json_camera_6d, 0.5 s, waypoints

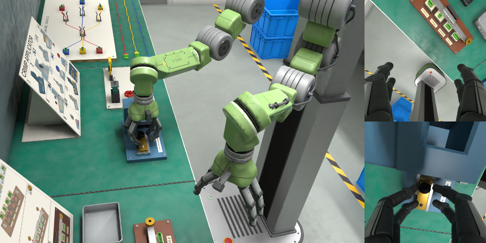R -131 50 1248, -8 78 62, 91 -20 36, 29, tips 18 -23 147, 18 23 146, -18 23 146, -18 -23 147. L 107 185 876, -6 78 63, -82 -40 41, 126, tips 18 74 147, 18 -74 147, -18 -74 147, -18 74 147. Base. Camera 1681, 7 -78 -62
{"right": {"position": [-0.131, 0.050, 1.248], "rotation": [-0.406, -0.595, 0.694, 0.911, -0.201, 0.361], "gripper": 0.029, "thumb": [0.018, -0.023, 0.147], "index": [0.018, 0.023, 0.146], "middle": [-0.018, 0.023, 0.146], "ring": [-0.018, -0.023, 0.147]}, "left": {"position": [0.107, 0.185, 0.876], "rotation": [-0.566, 0.490, -0.664, -0.822, -0.398, 0.407], "gripper": 0.126, "thumb": [0.018, 0.074, 0.147], "index": [0.018, -0.074, 0.147], "middle": [-0.018, -0.074, 0.147], "ring": [-0.018, 0.074, 0.147]}, "base": [0.000, 0.000, 0.000]}

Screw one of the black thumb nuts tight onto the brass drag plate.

{"right": {"position": [-0.125, 0.048, 1.252], "rotation": [-0.692, -0.487, 0.532, 0.718, -0.396, 0.572], "gripper": 0.030, "thumb": [0.018, -0.023, 0.146], "index": [0.018, 0.023, 0.146], "middle": [-0.018, 0.023, 0.146], "ring": [-0.018, -0.023, 0.147]}, "left": {"position": [0.107, 0.185, 0.877], "rotation": [-0.565, 0.489, -0.664, -0.822, -0.397, 0.408], "gripper": 0.126, "thumb": [0.018, 0.074, 0.147], "index": [0.018, -0.074, 0.147], "middle": [-0.018, -0.074, 0.147], "ring": [-0.018, 0.074, 0.147]}, "base": [0.000, 0.000, 0.000]}
